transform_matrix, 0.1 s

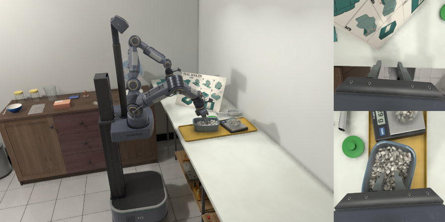R 548 -160 69, 34 5 -94, 14 -99 0, 26. L 389 280 183, 17 0 -98, 0 -100 0, 46. Base. Camera 47 -1743 935, 12 90 -43, 99 -16 -4
right matrix: 0.931 0.140 0.337 0.548 0.132 -0.990 0.047 -0.160 0.340 0.001 -0.941 0.069; gripper: 0.026
left matrix: 0.985 -0.003 0.173 0.389 -0.003 -1.000 0.000 0.280 0.173 -0.001 -0.985 0.183; gripper: 0.046
base: 0.000 0.000 0.000

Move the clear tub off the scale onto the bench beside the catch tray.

right matrix: 0.931 0.140 0.336 0.548 0.132 -0.990 0.047 -0.160 0.340 0.001 -0.941 0.080
left matrix: 0.985 -0.002 0.173 0.389 -0.003 -1.000 0.000 0.280 0.173 -0.001 -0.985 0.183
